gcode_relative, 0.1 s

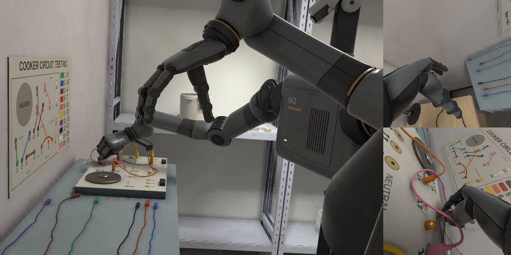R 534 -702 53, 56 -24 -79, 74 59 34, 0, tips 11 40 122, 24 56 125, 6 45 64, -14 43 56. L 545 187 372, 0 0 -100, -100 0 0, 96, tips 17 13 122, 29 -106 123, 6 -107 125, -18 -107 121. Base. Camera 769 810 468, -37 -91 -17, -93 36 8

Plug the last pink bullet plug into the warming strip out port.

T1 G91 G1 X0.1 Y-0.2 Z-0.7
